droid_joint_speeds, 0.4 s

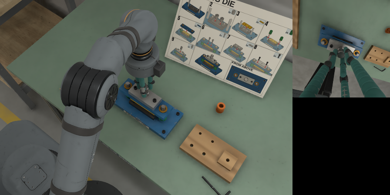R joints 95 -111 40 73 -22 79 110, 470 -39 153, 0 0 -100, 89 -45 0, 27. Torso joints 785. Camera 111 -365 970, 36 32 -88, 61 -79 -4

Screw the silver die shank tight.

[-0.25, 0.23, -0.15, 0.30, 0.06, -0.18, -2.04, 0.67, 0.000]
